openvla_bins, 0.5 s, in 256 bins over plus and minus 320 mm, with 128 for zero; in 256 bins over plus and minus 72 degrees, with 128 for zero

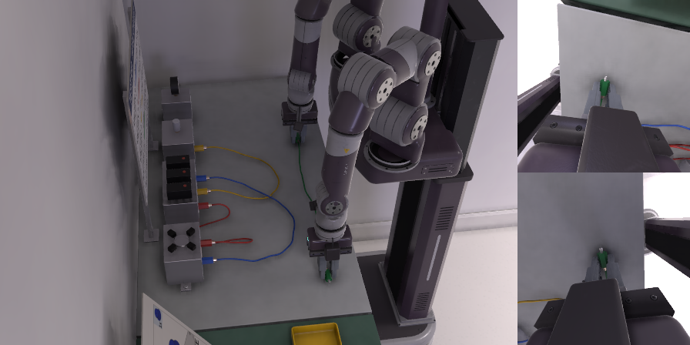R 111 -102 1901, 0 64 76, 100 -7 6, 16. L 160 230 1551, 2 79 61, -99 8 -7, 16. Base. Camera 1254, -1 -72 -69

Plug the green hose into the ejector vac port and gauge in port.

127 121 121 128 127 127 0 127 117 119 128 128 128 0 128 128 128
